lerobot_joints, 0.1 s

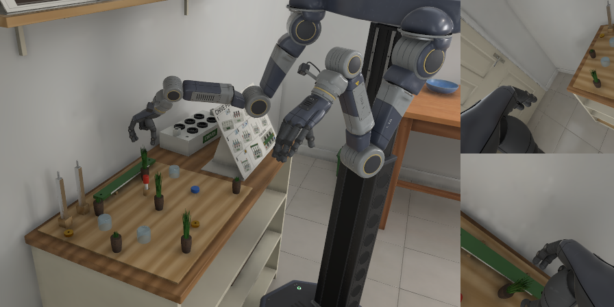R joints 36 31 -15 67 -15 -67 39, 538 -494 176, 0 0 -100, 53 -85 0, 58, tips 15 10 124, 24 84 126, 6 83 126, -10 40 66, -22 39 59. L joints -13 26 1 126 -8 -116 6, 428 145 385, 0 0 -100, -100 0 0, 96, tips 15 12 123, 21 -106 124, 4 -106 125, -13 -107 122, -28 -104 102. Torso joints 835. Base. Camera 1129 804 835, -54 -71 -45, -81 58 5
{"right_j1.pos": 36.3, "right_j2.pos": 30.8, "right_j3.pos": -15.3, "right_j4.pos": 67.2, "right_j5.pos": -14.6, "right_j6.pos": -66.9, "right_j7.pos": 39.0, "right_grip.pos": 61, "right_thumb_x.pos": 15.2, "right_thumb_y.pos": 10.3, "right_thumb_z.pos": 124.3, "right_index_x.pos": 23.9, "right_index_y.pos": 83.7, "right_index_z.pos": 125.7, "right_middle_x.pos": 5.8, "right_middle_y.pos": 83.1, "right_middle_z.pos": 125.5, "right_ring_x.pos": -9.8, "right_ring_y.pos": 40.4, "right_ring_z.pos": 66.0, "right_little_x.pos": -21.6, "right_little_y.pos": 39.1, "right_little_z.pos": 59.3, "left_j1.pos": -13.1, "left_j2.pos": 26.4, "left_j3.pos": 1.3, "left_j4.pos": 126.0, "left_j5.pos": -8.4, "left_j6.pos": -115.6, "left_j7.pos": 5.5, "left_grip.pos": 100, "left_thumb_x.pos": 15.0, "left_thumb_y.pos": 12.0, "left_thumb_z.pos": 123.1, "left_index_x.pos": 21.1, "left_index_y.pos": -105.7, "left_index_z.pos": 124.2, "left_middle_x.pos": 4.0, "left_middle_y.pos": -106.2, "left_middle_z.pos": 125.3, "left_ring_x.pos": -12.6, "left_ring_y.pos": -106.9, "left_ring_z.pos": 121.5, "left_little_x.pos": -28.2, "left_little_y.pos": -104.4, "left_little_z.pos": 102.2, "t1.pos": 834.6, "forward.pos": 0.0, "left.pos": 0.0, "turn_left.pos": 0.0}

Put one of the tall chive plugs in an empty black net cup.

{"right_j1.pos": 36.0, "right_j2.pos": 30.7, "right_j3.pos": -15.2, "right_j4.pos": 65.4, "right_j5.pos": -15.3, "right_j6.pos": -65.5, "right_j7.pos": 40.4, "right_grip.pos": 61, "right_thumb_x.pos": 15.3, "right_thumb_y.pos": 10.4, "right_thumb_z.pos": 124.3, "right_index_x.pos": 23.9, "right_index_y.pos": 83.9, "right_index_z.pos": 125.7, "right_middle_x.pos": 5.8, "right_middle_y.pos": 83.3, "right_middle_z.pos": 125.5, "right_ring_x.pos": -9.8, "right_ring_y.pos": 40.4, "right_ring_z.pos": 66.2, "right_little_x.pos": -20.8, "right_little_y.pos": 39.5, "right_little_z.pos": 59.5, "left_j1.pos": -13.1, "left_j2.pos": 26.4, "left_j3.pos": 1.4, "left_j4.pos": 125.8, "left_j5.pos": -8.4, "left_j6.pos": -115.6, "left_j7.pos": 5.5, "left_grip.pos": 100, "left_thumb_x.pos": 15.0, "left_thumb_y.pos": 12.0, "left_thumb_z.pos": 123.1, "left_index_x.pos": 21.1, "left_index_y.pos": -105.7, "left_index_z.pos": 124.2, "left_middle_x.pos": 4.0, "left_middle_y.pos": -106.2, "left_middle_z.pos": 125.3, "left_ring_x.pos": -12.6, "left_ring_y.pos": -106.9, "left_ring_z.pos": 121.5, "left_little_x.pos": -28.2, "left_little_y.pos": -104.4, "left_little_z.pos": 102.2, "t1.pos": 834.7, "forward.pos": -0.1, "left.pos": -0.1, "turn_left.pos": 0.0}
